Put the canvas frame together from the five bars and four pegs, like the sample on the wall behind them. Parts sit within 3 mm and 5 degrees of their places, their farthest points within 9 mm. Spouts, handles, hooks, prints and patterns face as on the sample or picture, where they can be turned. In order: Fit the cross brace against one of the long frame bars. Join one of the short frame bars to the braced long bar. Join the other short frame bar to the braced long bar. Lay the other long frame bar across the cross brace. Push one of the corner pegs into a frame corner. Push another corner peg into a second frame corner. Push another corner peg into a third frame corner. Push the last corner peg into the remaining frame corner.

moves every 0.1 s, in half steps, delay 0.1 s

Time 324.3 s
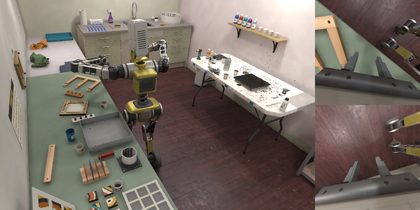C533 R459743749500600500531500405048e527664756 L392743707500600500580500440052e355681645

B434500500
R500500500 B438500501
B442500501
B447500501
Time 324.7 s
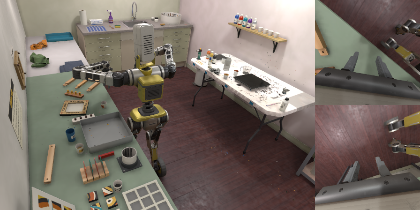C533 R470743724500600500531500405048e538664731 L403743682500600500580500440052e367681620

B453500500
B460500500
B468500500
B476500501
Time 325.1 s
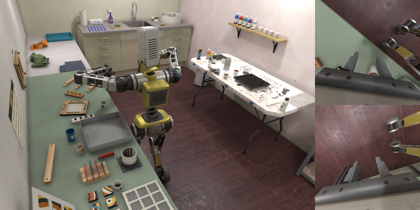C533 R478743708500600500531500405048e546664715 L411743666500600500580500440052e375681604

B484500501
hold
hold
hold
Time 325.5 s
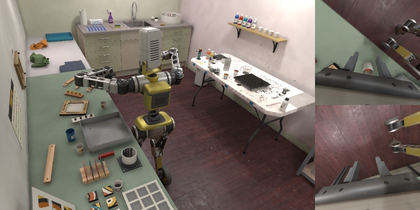C533 R480743704500600500531500405048e548664711 L413743662500600500580500440052e376681600

hold
hold
hold
hold
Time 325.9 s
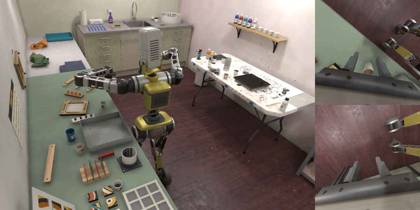C533 R480743704500600500531500405048e547664711 L413743662500600500580500440052e376681600

L493492493
L481486483
L460484466500494500500
L441488449498490500500
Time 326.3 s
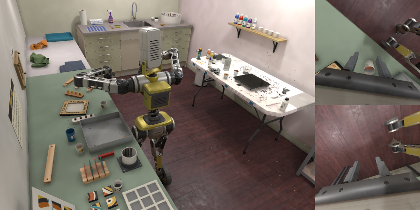C533 R480743704500600500531500405048e548664711 L408741658500600500581500442052e376681594

L424494431498486502500
L414500421498482502500
L409500415496482503500
L409500413496482501500
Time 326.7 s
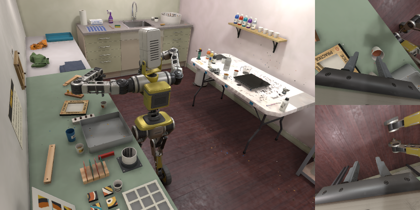C533 R480743704500600500531500405048e548664711 L390740642499600498588500452052e379684572

L411500411496480501500
L413500411496480503500
L416500408496482503500e539518431
L420500406496482503500
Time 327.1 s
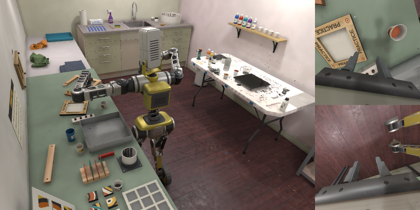C533 R480743704500600500531500405048e548664711 L371740622499600496594500465052e386687554

L427500400498480502500
L434500395496480501500
L444500390496480501500e544514448
L451500386496480503500e543514455
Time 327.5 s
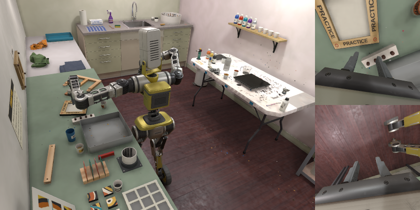C533 R480743704500600500531500405048e548664711 L357740599499600494598500479052e396690541

L461502383496480501500e546510456
L466500380496482501500e546510460
L472500379496482501500
L478500378496480501500
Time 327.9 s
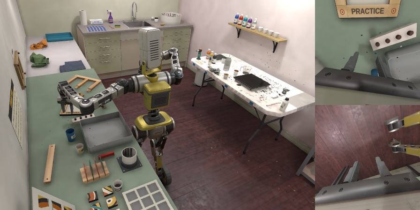C533 R480743704500600500531500405048e548664711 L350740573500600492600499493052e406692533

L484500377496480501500
L488500376496482501500e539504476
L492500376496482501500
L496500377496480501500
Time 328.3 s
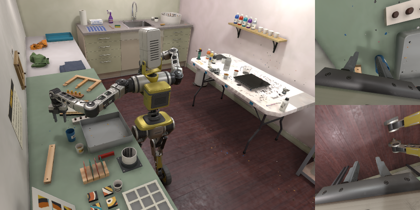C533 R480743704500600500531500405048e548664711 L347740546501599490600499508052e414692527

L500500376496480501500
L502500376496482501500
L504500376496482501500
L505500380496482501500e504500499
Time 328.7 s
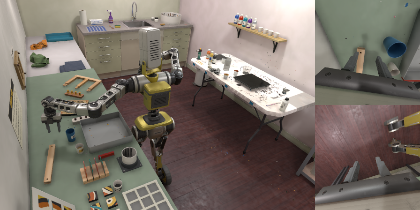C533 R480743704500600500531500405048e548664711 L347740519503599488598500522052e418690525

L505504392498488500500
L501510409498494500500
L500510435
L500506464
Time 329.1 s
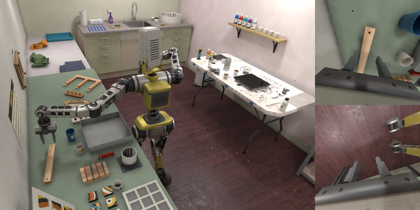C533 R480743704500600500531500405048e547664711 L348742499504599487596500528052e416690526

L499502484498500500500
hold
hold
hold
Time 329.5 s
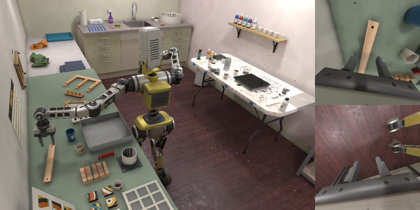C533 R480743704500600500531500405048e547664711 L348742497504599487596500528052e415690526

hold
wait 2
L501508496
L502520489
L505538481
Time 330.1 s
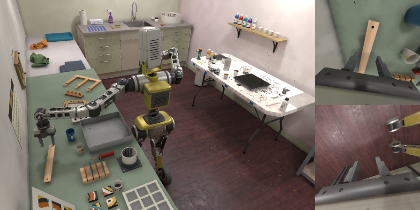C533 R480743704500600500531500405048e547664711 L349744496504599486596500528052e415690526

L506554475
L506566473
L506570477
L504560485500500500500
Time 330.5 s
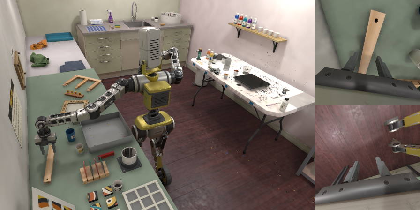C533 R480743704500600500531500405048e547664711 L350758491504599487596500528052e413696528

L503546491
L501532496
L502522498
L500512500
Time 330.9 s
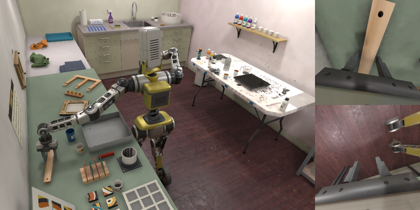C533 R480743704500600500531500405048e547664711 L351765489504599487596500528052e411700530

hold
hold
hold
L500500500500500500460
L500500500500500500460
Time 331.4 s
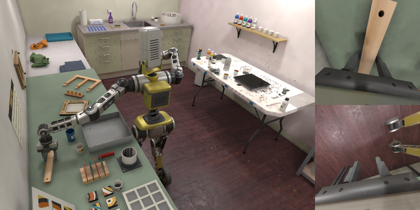C533 R480743704500600500531500405048e547664711 L351766489504599487596500528040e411700530

L500500500500500500460
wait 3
L500492500
L500482500
L500472500
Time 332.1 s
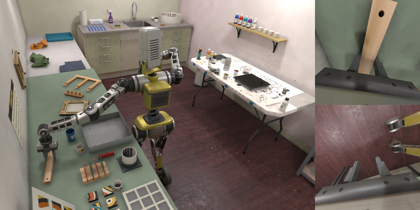C533 R480743704500600500531500405048e547664711 L351765489504599487596500528035e412700530

L500460500
L499440504
L496422513
L488410540
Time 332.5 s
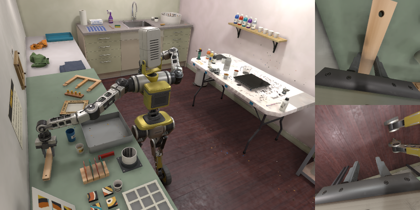C533 R480743704500600500531500405048e547664711 L350754490504599487596500528035e414694528

L481412568
L473436598
L468468615
L463488623502498500500
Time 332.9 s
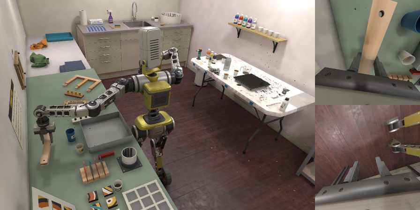C533 R480743704500600500531500405048e547664711 L346738507504599486596500528035e414689527

L464498625
L466500627
L470500626
L478500627
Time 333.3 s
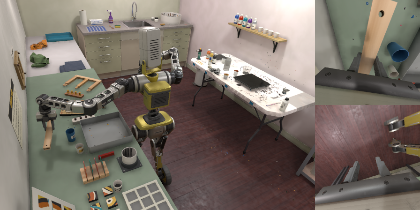C533 R480743704500600500531500405048e547664711 L338738534504599487596500529035e406689532

L488500628
L499498630
L509498628500498500500e461500535
L520498626e465502534
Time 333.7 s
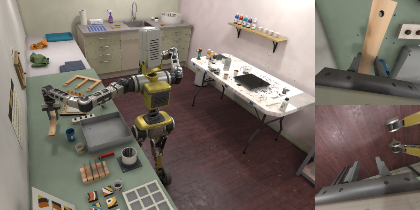C533 R480743704500600500531500405048e547664711 L336738562504599487596500529035e398688539

L530498625e469500533
L542498623e469498535
L551500617
L559500614
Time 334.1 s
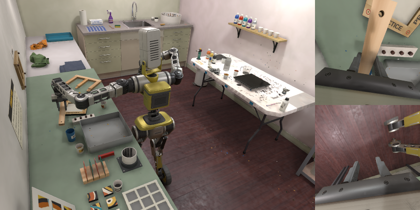C533 R480743704500600500531500405048e548664711 L343738589504599486595501530035e391688546

L565498611
L567498611502498498500
L567498613
L567500613
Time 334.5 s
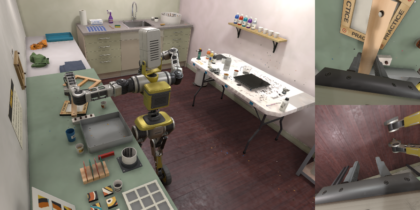C533 R480743704500600500531500405048e548664711 L357737613504599487595500531035e384686557

L567500611
L567498611
L567498611e475486595
L565498611500498500500e480484604
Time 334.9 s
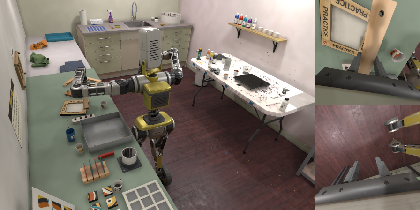C533 R480743704500600500531500405048e547664711 L372737638505599487595500531035e378684576

L565498611e487486609
L567500611e496490614
L567500611e506488612
L567500611
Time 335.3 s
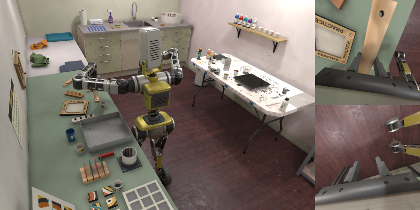C533 R480743704500600500531500405048e547664711 L386737662505599486595500532035e376681601

L564500609
L558510598
L550522581
L533524555
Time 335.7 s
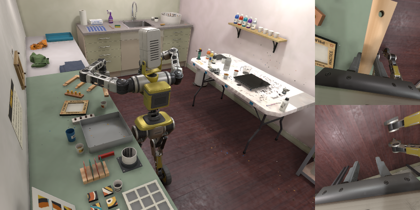C533 R480743704500600500531500405048e548664711 L400739684505599486595500532035e383682623

L517518532
L506510513
hold
hold
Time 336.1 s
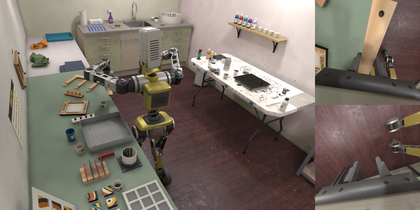C533 R480743704500600500531500405048e547664711 L403742690505599487595500532035e385683627

hold
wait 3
B502500500
B508500499
B516500498
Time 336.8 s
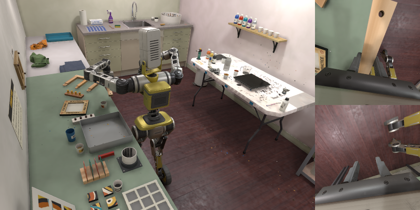C533 R479743705500600500531500405048e547664712 L403742691504599487595500532035e384683628

B525500498
B533500497
B540500496
B547500495
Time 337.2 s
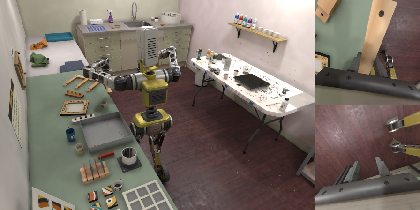C533 R474743718500600500530500405048e542664724 L398742705504599487595500531035e379683642

B553500495
B558499494
B562499494
B566500494
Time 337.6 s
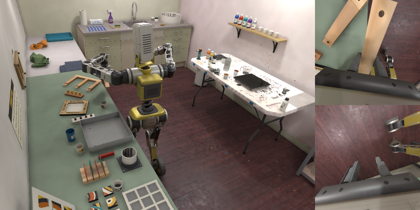C533 R466743741500600500529500404048e534664746 L389742729504599487596500529035e369683666

B568500493
B570500493
B571499493
B570499493
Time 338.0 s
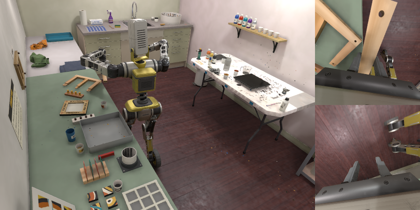C533 R456743769500600500527500404048e524664773 L379742759504599487596500527035e357683697

B568499493
B566500493
B562500494
B558500494
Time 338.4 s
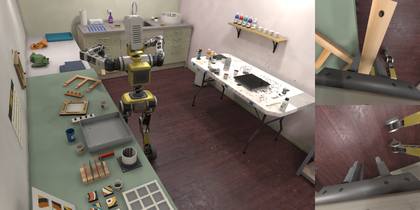C533 R447743797500600500525500403048e515664799 L370743788504599487597500525035e347683726

B552500495
B546500496
B539500496
B532500496
